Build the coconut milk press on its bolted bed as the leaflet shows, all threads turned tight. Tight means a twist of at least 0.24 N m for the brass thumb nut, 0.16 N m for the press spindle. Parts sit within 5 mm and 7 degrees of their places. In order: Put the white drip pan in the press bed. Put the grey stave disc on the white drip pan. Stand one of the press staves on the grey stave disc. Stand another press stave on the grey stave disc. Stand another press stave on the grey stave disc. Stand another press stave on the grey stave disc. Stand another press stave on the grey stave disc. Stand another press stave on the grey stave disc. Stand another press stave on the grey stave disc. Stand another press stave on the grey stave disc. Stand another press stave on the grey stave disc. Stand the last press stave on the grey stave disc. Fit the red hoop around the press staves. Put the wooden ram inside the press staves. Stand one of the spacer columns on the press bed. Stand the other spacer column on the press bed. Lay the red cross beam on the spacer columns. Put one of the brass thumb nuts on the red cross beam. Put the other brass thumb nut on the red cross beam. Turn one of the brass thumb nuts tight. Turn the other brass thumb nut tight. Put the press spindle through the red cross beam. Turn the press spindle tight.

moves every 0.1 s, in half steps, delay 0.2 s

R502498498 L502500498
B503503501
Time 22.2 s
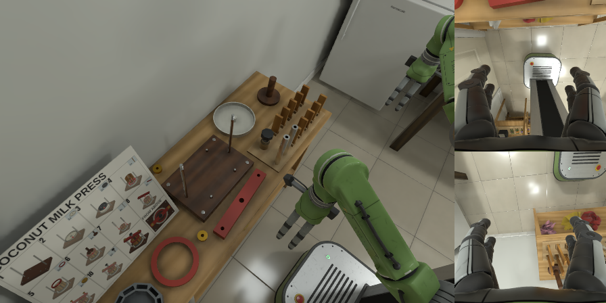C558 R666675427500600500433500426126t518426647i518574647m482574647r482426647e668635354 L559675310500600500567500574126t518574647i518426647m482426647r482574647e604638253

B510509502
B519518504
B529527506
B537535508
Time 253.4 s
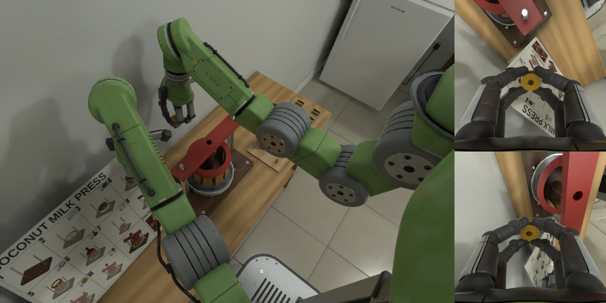C558 R472661378490599490567500426003t520491645i518510644m482506643r482491644e539624342 L453661337500600500521500402008t519513645i518489644m482490644r482511644e494626277

B482485500
B470474500
B462467500
R520492500 B457463500
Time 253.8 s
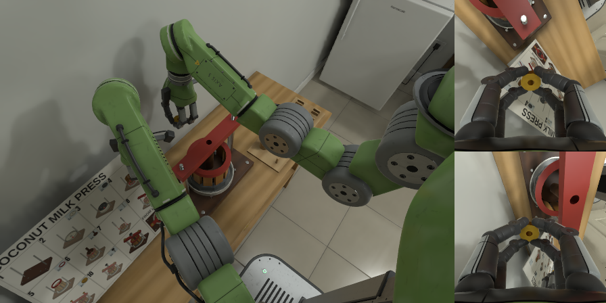C558 R475662378491599490567499426003t520491645i518510644m482506643r482491644e543624342 L457662337501600500521500402008t519513645i518489644m482490644r482511644e498626277

R512494500500500502500 B458463500
B463468500
B473476500
B486488500
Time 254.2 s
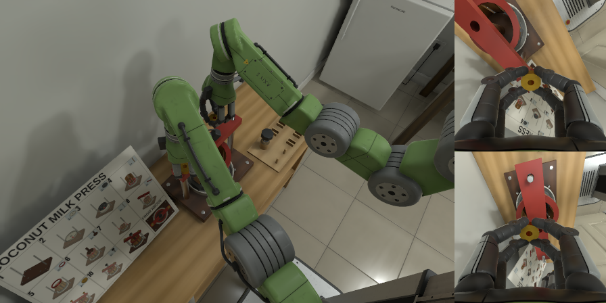C558 R502660379489599491567500426003t520491645i518510644m482506643r482491644e565624343 L484660338499600500521500402008t519513645i518489644m482490644r482511644e520626278

R485502497
hold
hold
hold
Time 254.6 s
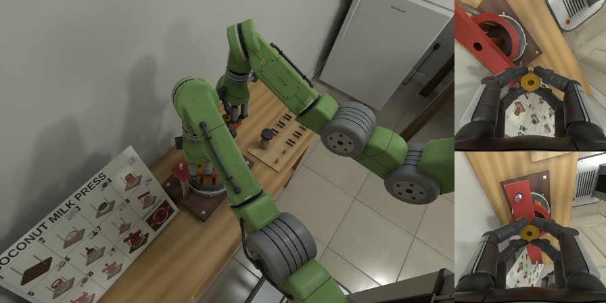C558 R508661379490599490567500426003t520491645i518510644m482506643r482491644e574624344 L489661338500600500521500402008t519513645i518489644m482490644r482511644e529626279

hold
hold
hold
R500500498
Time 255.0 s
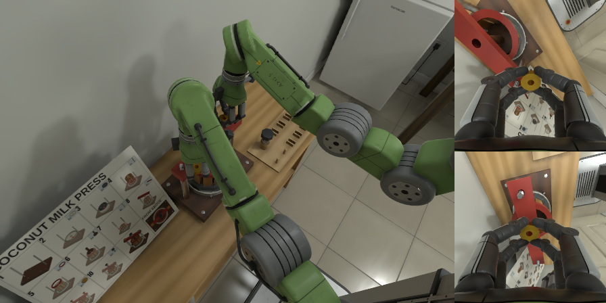C558 R507661379490599491567500426003t520491645i518510644m482506643r482491644e574624344 L489661338500600500521500402008t519513645i518489644m482490644r482511644e530626278

hold
hold
hold
R505504497e498508502 L505504497e498508502
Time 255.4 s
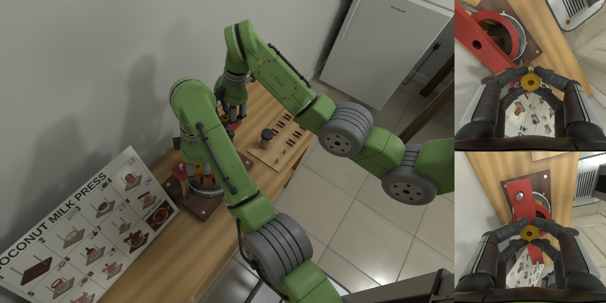C558 R507661379490599490567500426003t520491645i518510644m482506643r482491644e574624344 L489661338500600500521500402008t519513645i518489644m482490644r482511644e530626279

R504512497e496514503 L505512497e498516502
R502514498e496516503 L502514498
hold
L500500498
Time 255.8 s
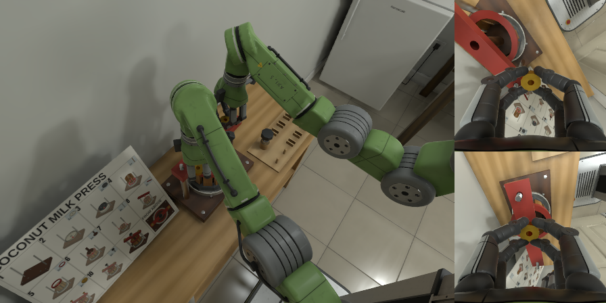C558 R507663379490599491567500426003t520491645i518510644m482506643r482491644e575625344 L489663338500600500521500402008t519513645i518489644m482490644r482511644e530628278

hold
R504498497
hold
R504494501500494500500 L500494500500494500500
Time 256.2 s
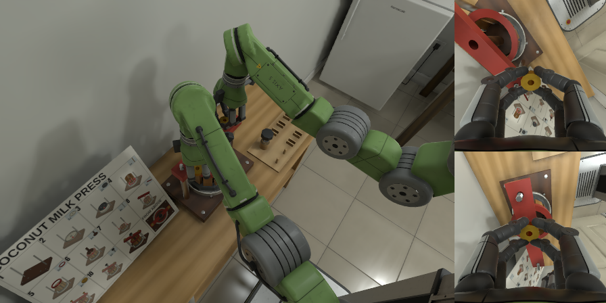C558 R507664379490599491567500426003t520491645i518510644m482506643r482491644e574626344 L489663338500600500521500402008t519513645i518489644m482490644r482511644e530629278

R505488505500478500500 L493488504500478500500
R508482511500462500500 L483482506500462500500t499489495i501516493m501515493r501483492
R509480516502446500500 L479478508500448500500
R512480518502434500500 L477478509500442500500i501516493m501515493r501483492
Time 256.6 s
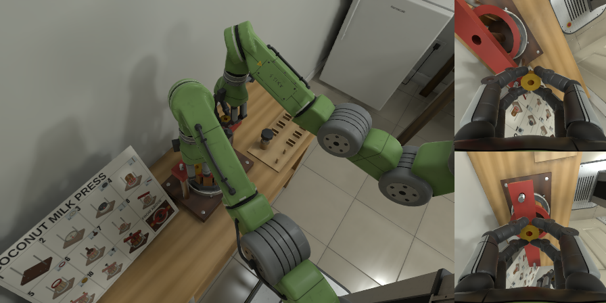C558 R508662380491599490574500433003t520491645i518510644m482506643r482491644e574625345 L488662339500600500531500405008t519513645i518489644m482490644r482511644e529628279

R512480518502430500500e494474509 L477482509500438500500i501516493m501515493r501483492e481478516
R512484518502430500500e487470517 L475486509502438502500i501516492m501515493r501483492
R512488518502432500500e487474517 L475494509500438502500i501516492m501515493r501483492
R512494520502432500500 L476504511500440502500i501516492m501515493r501483492
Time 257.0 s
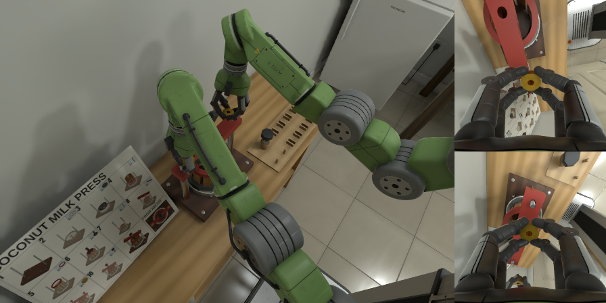C558 R510659384496599488596500474003t520491645i518510644m482506643r482491644e573617347 L483658341500600499567499426008t519513645i518489645m482490644r482511644e525623282

R514502520502432500500 L480514510500446500500i501516493m501515493r501483492
R514506518502432500500 L485518507502458500500i501516493m501515493r501483492
R513512514502440500500 L494524499502476502500i501516493m501515493r501483492
R509516506500454502500 L501520496502490502500i501516492m501515493r501483492
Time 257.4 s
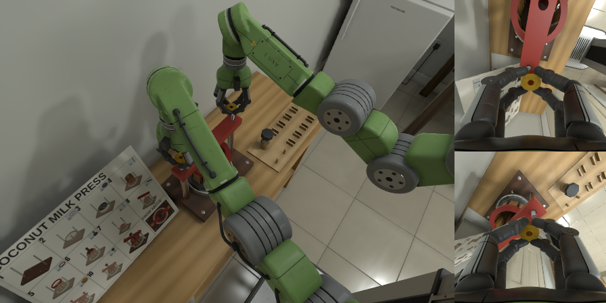C558 R512659389503599488597500522003t520491645i518510644m482506643r482491644e571612350 L477660344501600499591499459008t519513645i518489645m482490644r482511644e521624286

R506520501500476502500 L503510495i501516492m501515493r501483492
R504520497500492500500 Li501516492m501515493r501483492
R502512498 L502498498i501516492m501515493r501483492
R502502498 Li501516492m501515493r501483492
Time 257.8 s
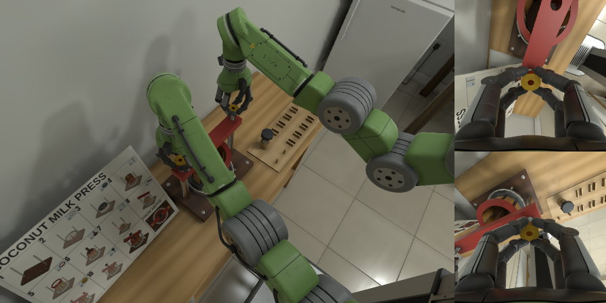C558 R514663391505599490588500548003t520491645i518510644m482506643r482491644e571611350 L477664344500600500594500466008t519513645i518489644m482490644r482511644e521629286

Li501516492m501515493r501483492
Li501516493m501515493r501483492
Li501516493m501515493r501483492
Li501516492m501515493r501483492
Li501516492m501515493r501483492
Li501516492m501515493r501483492
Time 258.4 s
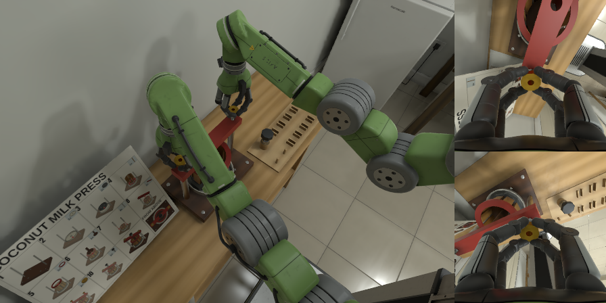C558 R514664391506599489588500548003t520491645i518510644m482506643r482491644e571612350 L477664344500600500594500465008t519513645i518489645m482490644r482511644e521629286

Li501516492m501515493r501483492
Li501516492m501515493r501483492
Lt499488494i501516492m501515493r501483492
R503498495 L503496495i501516492m501515493r501483492
Re493536506 Li501516493m501515493r501483492e505458493
Lt499489495i501516493m501515493r501483492
Li501516493m501515493r501483492e503458495
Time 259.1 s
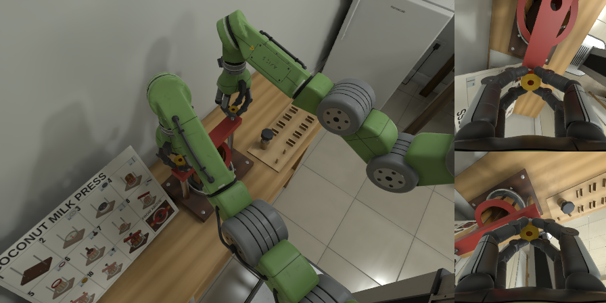C558 R514664391506599489588500548003t520491645i518510644m482506643r482491644e571612350 L477664344500600500594500465007t519513645i518489644m482490644r482511644e521629286

Li501516492m501515493r501483492
Li501516492m501515493r501483492
L502498498i501516492m501515493r501483492
R504500499502500502500 L502502498i501516492m501515493r501483492
R504504499505500503500 L502506500498500498500i501516493m501515493r501483492
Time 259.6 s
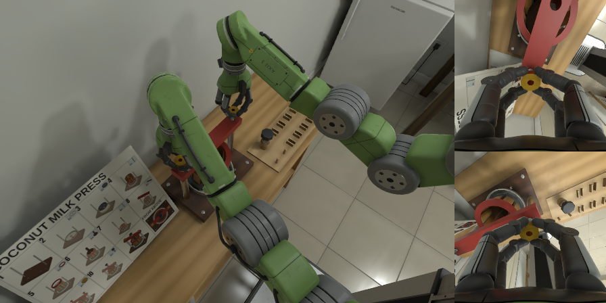C558 R514664391506599489588500548003t520491645i518510644m482506643r482491644e571616351 L477664344500600500594500465008t519513645i518489644m482490644r482511644e521629286

R504506499504504501500 L502508500498504498500i501516493m501515493r501483492
R502506498502510502500 L502508500500512500500i501516492m501515493r501483492e496496503
R502508498500518500500 L502506498500520500500i501516492m501515493r501483492
R504506497500524500500 L503506495500524500500i501516492m501515493r501484492
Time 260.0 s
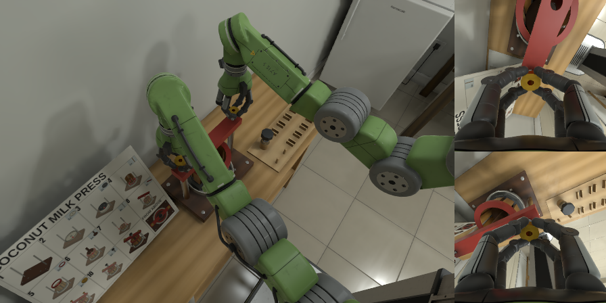C558 R514665391504600492588500547003t520491645i518510644m482506643r482491644e572618350 L477665345501600499593499464008t519513645i518489645m482490644r482511644e520629287

R504502497500518500500 L503504495500518500500i501516492m501515493r501484492
Li501516493m501515493r501484492
R502500498500502500500 Li501516493m501515493r501484492
Li501516492m501515493r501484492
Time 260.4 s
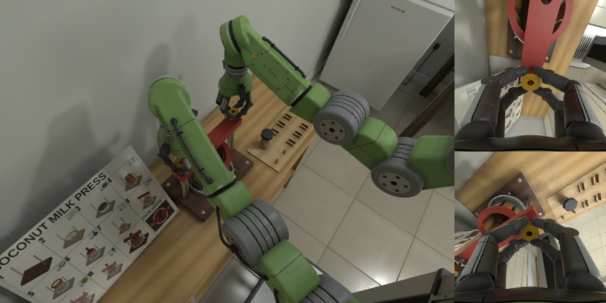C558 R514666391503600491594500535003t520491645i518510644m482506643r482490644e572620350 L477667344501600499587499452008t519513645i518489644m482490644r482511644e521629286

Li501516492m501515493r501484492
L502498498i501516492m501515493r501484492
R504502497 L502502498
R504508497 L502508498
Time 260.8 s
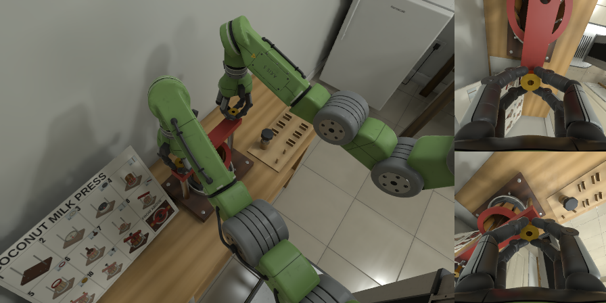C558 R514667391503600491594500534003t520491645i518510644m482506643r482490644e572621350 L477667344501600499587499451008t519513645i518489645m482490644r482511644e521629286

R502512498 L504514497
R502514498 L504514497
R501508496509504502500 L502508498502506500500
R501502494518512507500 L503502495502512502500
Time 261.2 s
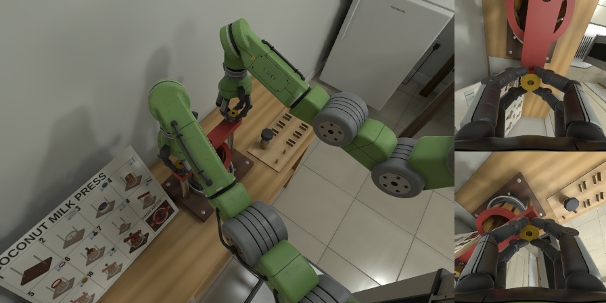C558 R514669391503600491594500534003t520491645i518510644m482506643r482490644e572622350 L477669344501600499587499451008t519513645i518489644m482490644r482511644e521630286

R501500494517522505500 L503498495502522502500
R499500496509534502500 L503498495500534500500
R499500496502560500500 L502498498500560500500i501517492m501516493r501484493
R502498498500590500500 L502498498500588500500
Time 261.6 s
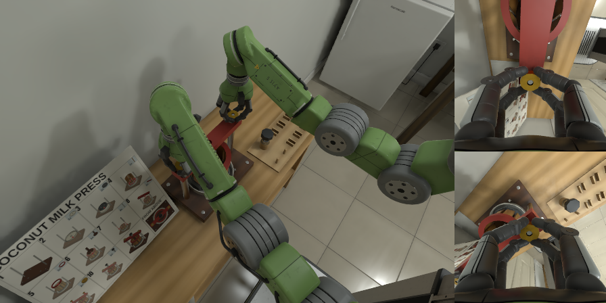C558 R514670391500600500597500523004t520491645i518510645m482506643r482491644e574627347 L477670344500600500581500442008t518512645i518489644m482489645r482510644e521632285

R500498498500608500500 L504498497500606500500
R500498498500614500500 L504498497500610500500
R502498498502614500500 L503498495500610500500
R502498498502612500500 L503498495500610500500
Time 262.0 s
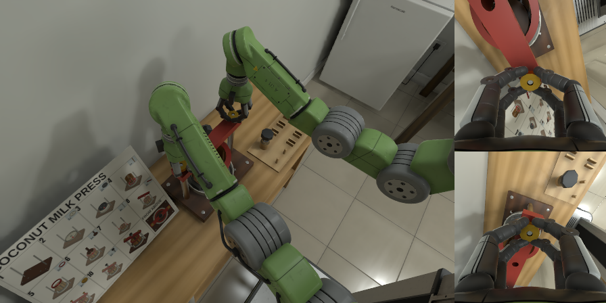C558 R514670391500600499592500460003t520491645i518511645m482506643r482491644e573630347 L477670344500600500531500405007t518512645i518489644m482489645r482510644e522629285

R502498500502612500500 L501498496500610500500
R502498500500614500500 L503498495500610500500
R504498499500614500500 L503498495500610500500
R504498499500614500500 L501498496500610500500
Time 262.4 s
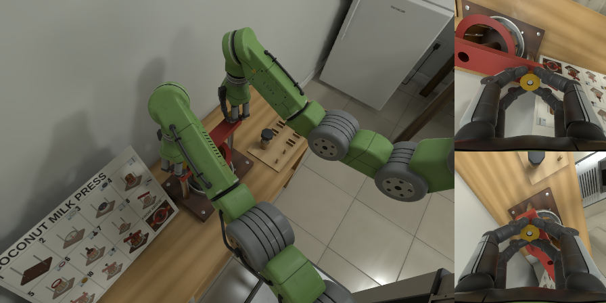C558 R513670391500600500535500406003t520491645i518510645m482506643r482491644e572634348 L477670344500600500454500411007t518512645i518489645m482489645r482510644e523626284

R504498499500612498500 L501498496500610500500
R504498497500612498500 L501498496500610500500
R504498497500612500500 L501498496500610500500e498490502
R505498497500612500500 L501498496500610502500e496500503
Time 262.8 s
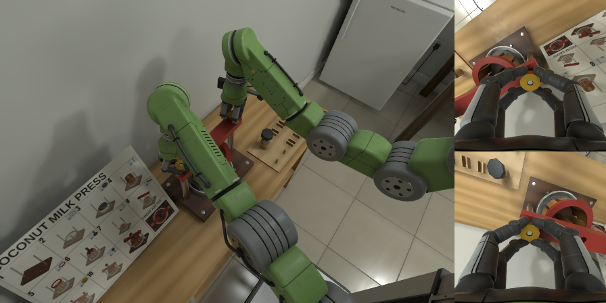C558 R513670391500600500456500410003t520491645i518510645m482506643r482491644e572635348 L477670344500600500405501470007t518512645i518489644m482489645r482510644e523622283

R505498497500614500500 L501498496500610502500
R505498497498614500500 L501498496500610502500e496498503
R505498495498614500500 L501498496500610500500e495506505
R505498495498612500500 L501498496500610500500
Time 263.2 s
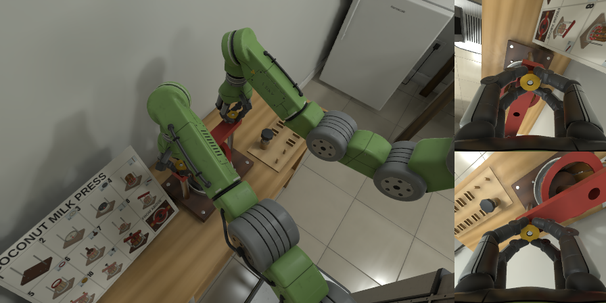C558 R513670391500600501405500470003t520491645i518511645m482506643r482491644e572635348 L477670344500600500411500546007t518512645i518489644m482489645r482510644e523621283

R503498495498612500500 L501498496500612500500e496500503
R503498495498612500500 L501498496500612502500
R503498495498614500500e497496505 L501498496500610502500e496500503
R503498495500612500500e498496502 L501498496500610500500e496502503
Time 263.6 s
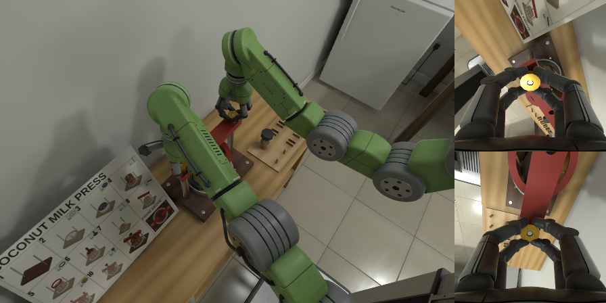C558 R513670391500600501412499548003t520491645i518511645m482507643r482492644e572635348 L477670344500600500471500596007t518512645i518489644m482489645r482510644e523621283

R503498493500612500500e498496500 L501498496500610500500e495504503
R503498493500610502500e502488500 L501498496502610500500e495502505
R503498493500576502500 L501498496502610500500
R501498496500534502500 L501498496500608500500e496496503
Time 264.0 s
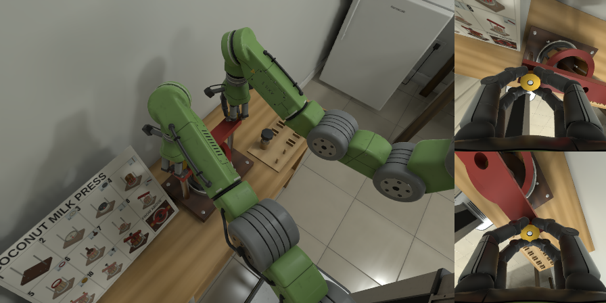C558 R514670391501600501474500597003t520491645i518511645m482507643r482492644e572635348 L477670344500600500547500588007t518512645i518489644m482489645r482510644e523621283

L502498498500576500500
hold
hold
R501498494
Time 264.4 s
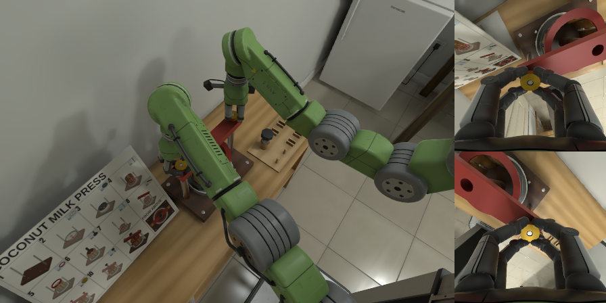C558 R514670391500600501499499600003t520491645i518511645m482506643r482491644e572634348 L477670344500600500590500543007t518512645i518489644m482489645r482510645e523621283

Rt499512494i500481491r500517492 Lt500491496i501515493m501514493r501486493
Rt499508496i500486493m500489495r500512495 Lt500496499i500506498m500506498r500494498
R501498496498498500500t499497500i500498499m500502501r500499500 Lt500501500i500499500m500499500r500501500
R501498496498494500500t499489502i500508501m500513503r500489503 L502498498500496500500
R501500496500492502500t499487502i500510502m500515504r500487503 L502498498500494500500t500502500i500499500m500499500r500501500
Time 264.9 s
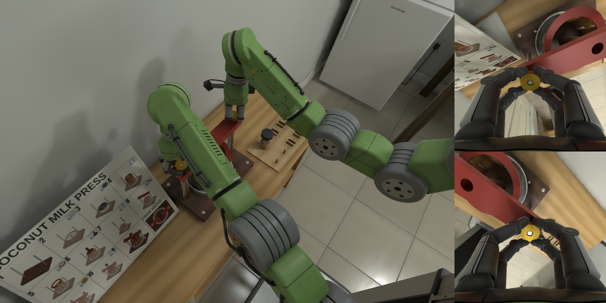C558 R514670391500600501498499600004t520491645i518511645m482507643r482491644e572634348 L477670344500600500590500543009t519513645i518488645m482489645r482511645e523620283

R501500496500484502500t498488501i500510501m500515503r500487502 L502498498500486500500t500502500i500498500m500498500r500502500
R502498498500474500500t499495500i500508501m500509501r500493501 L502498498500476500500t500504500i500496500m500497500r500504500
R502496498500446500500t499500500i500502500m500502500r500498500 L502500498500444500500m500497500
R502498498500416500500m500499500r500501500 L502498498500412500500
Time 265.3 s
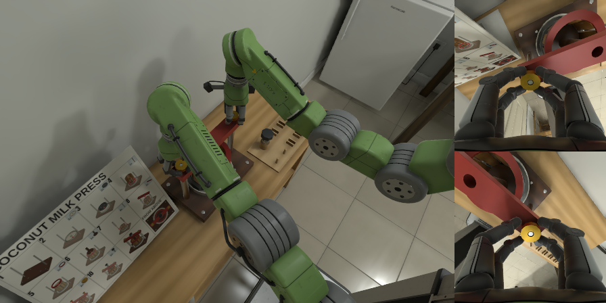C558 R514670391500600500490500599028t519477646i518521647m482522647r482478646e573634348 L477670344500600500587500550014t519516645i518485645m482486645r482513645e523621283

R504498497500398500500 L502498498500394500500t500499500
R504498497500394500500i500499500 L502498498500388502500
R502498498500392500500i500499500m500499500 L501498496500388502500t499500500m500498500r500502500
R502496498502392500500 L502498498500388500500t500503501i500498501m500497501r500503501
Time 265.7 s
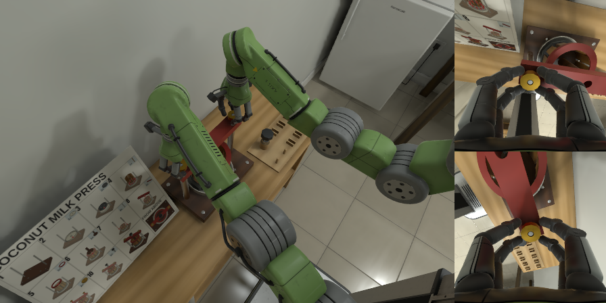C558 R514670391500600500435500576028t518478647i518522647m482522647r482478647e573631347 L477670344501600500541500591019t519517645i518483645m482484645r482516645e523624284

R502496498502392500500 L502498498500388500500t500503501i500497501m500496501r500504501
R502498498500392500500 L502498498500388500500
R502500498500392498500e498490502 L502500498500388500500t500502501i500498501e495508505
R502498500500392500500 L502498498500388500500r500502501
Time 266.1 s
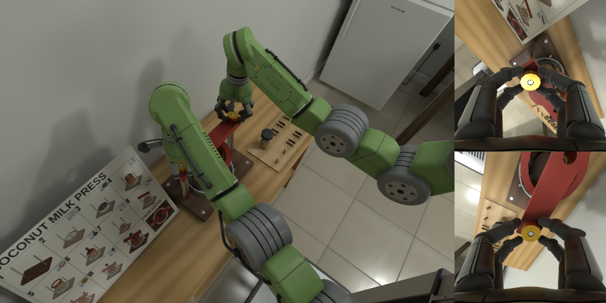C558 R514670391500600501400500509027t518478647i518522647m482522647r482478646e574628346 L477670344500600500462500593023t519519646i518481646m482480646r482519646e522628284

R502498498500392500500e498494502 L502498498500388500500m500499500e496496503
R502498498500394500500 L502498498500388500500i500499500
R502498498502394500500 L502498498500388500500
R502498498502392500500 L504500497500388500500
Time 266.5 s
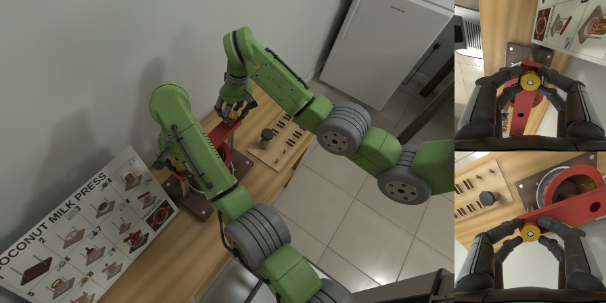C558 R514670391500600500423500437027t518478647i518522647m482521647r482478646e575626346 L477670344500600500407500537026t519521647i518479647m482479646r482521647e522630285

R502498498500392500500 L502498498500388500500
R502498498500392500500e498488502 L502496498500388500500
R502498498502392500500 L502496498500388500500
R502498498502392500500e496498501 L502498498500388500500
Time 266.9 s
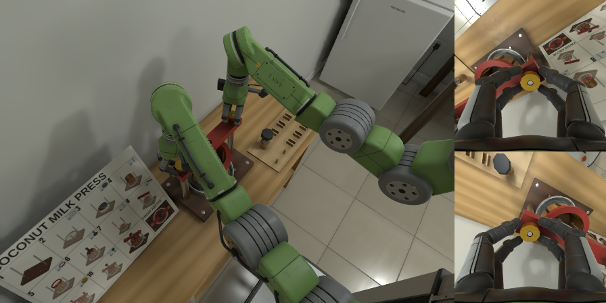C558 R514670391500600500489500401027t518478647i518522647m482521647r482478646e575622346 L477670344500600500409500458026t519521647i518479647m482479646r482521647e521633286

R502496498500392500500e495504503 L502496498500390500500
R504498497500392498500 L501500496500388500500
R502496498500392500500 L502498498502388500500
R502498498500392500500 L502498498502388500500
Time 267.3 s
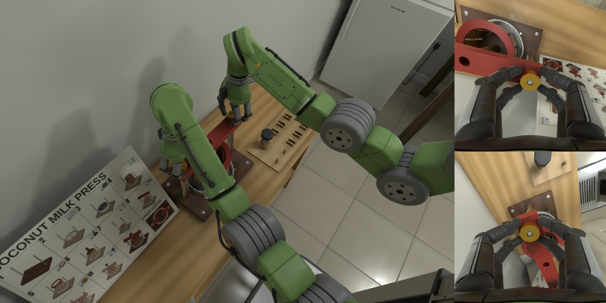C558 R514670391500600500569500428027t518478647i518522647m482521647r482478646e575621346 L477670344500600500476500403027t519521647i518479647m482479646r482521647e521635287

R502498498502392500500 L501498496500388500500
R502498498502392500500 L501498496500388500500
R502498498500392500500e493526506 L502496498500388500500e503470495
R502498498500394500500e493534507 L504498497500388500500
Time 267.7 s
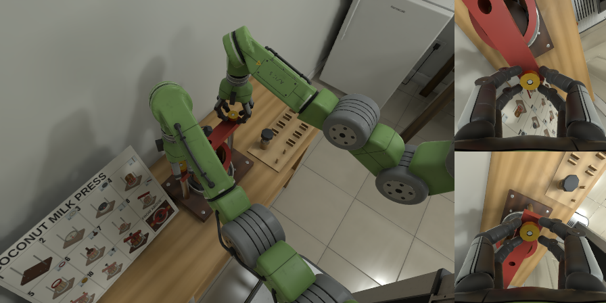C558 R514670391500600500599500488027t518478647i518522647m482521647r482478646e576618345 L477670344500600500545500411027t519521647i518478647m482479646r482521647e521635286

R504500497500392500500e495520505 L502496498502388500500e498488498
R504500497500392500500 L502500498500390500500
R502496498500392500500e496494503 L502496498500424500500
R502500498500394500500 L504500497500466500500
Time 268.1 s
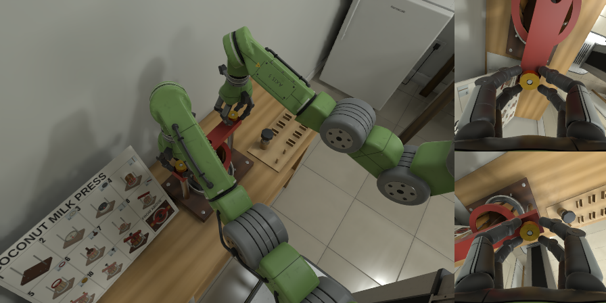C558 R514669391500600500580500560027t518478647i518522647m482521647r482478646e575622346 L477669344501600500595500470027t519521647i518478647m482479646r482521647e521632286

R500496498500428500500
R502496498500468500500
hold
hold
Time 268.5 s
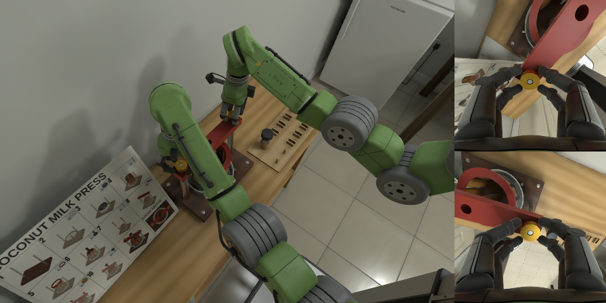C558 R514669391500600500531500595027t518478647i518522647m482521647r482478646e576620346 L477669344501600500600499495027t519521647i518478647m482479646r482521647e521633286

R500498500t500501500i500498500m500498500r500501500 L502498498500502502500t500498500i500502500m500501500r500498500
R500498500500502500500t500507500i500493500m500492500r500507500 Lt500492500i500507500m500507500r500492500
R500498500500504500500t500509500i500492500m500492500r500508500 L502498498500502500500t500497500i500506500m500505500r500494500
R500498498500506500500t500504499i500493498m500493498r500507498 L502498498500504500500t500495498i500508498m500508498r500492497
